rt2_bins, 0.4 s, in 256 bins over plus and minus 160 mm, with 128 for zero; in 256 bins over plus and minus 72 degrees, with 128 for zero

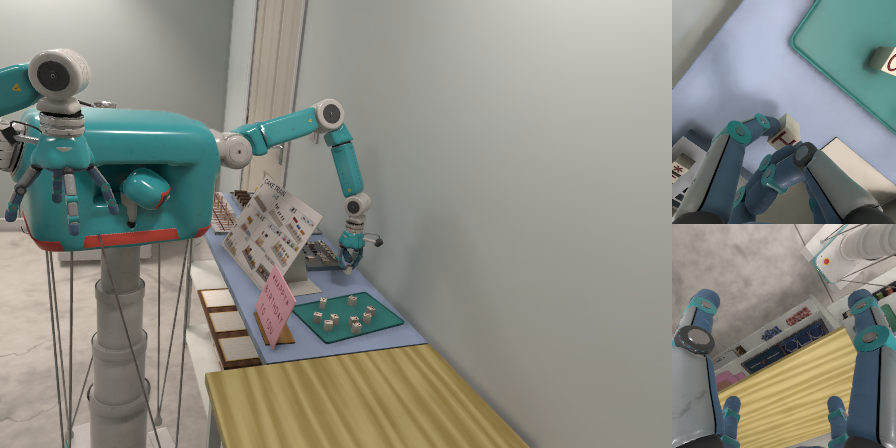R 442 -197 442, 0 0 -100, 0 100 0, 126, tips 0 -73 123, 72 0 123, 0 72 123, -72 0 123. L 146 673 80, 1 2 -100, 99 -15 0, 0, tips 0 -24 79, 14 0 124, 0 5 96, -12 0 123. Base. Camera 1288 -327 759, -73 59 -34, 58 80 15

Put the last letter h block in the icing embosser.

0 128 128 128 128 128 128 0 128 128 128 128 128 128 128 128 128 128 128 128 38 138 129 129 128 198 255 128 128 128 128 128 128 128 128 128 128 128 128 128 128 128
